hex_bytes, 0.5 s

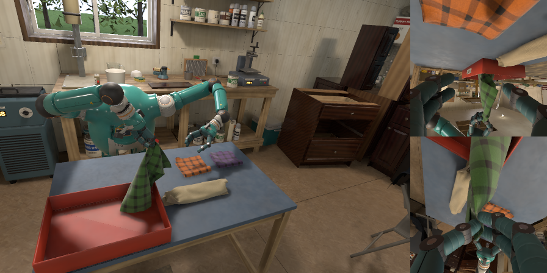R -159 437 745, 47 85 23, -75 25 61, 0, tips 0 -6 143, 12 6 145, -12 7 145. L 4 557 962, -60 48 -64, 73 -1 -69, 68, tips 0 43 145, 12 -42 147, -12 -42 147. Base. Camera 689, 5 46 89, 99 -11 0

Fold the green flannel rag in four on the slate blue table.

6C18649B474C82D844FFF800800800800800800800800800800800800800800800762800800800800800800800800800800800800
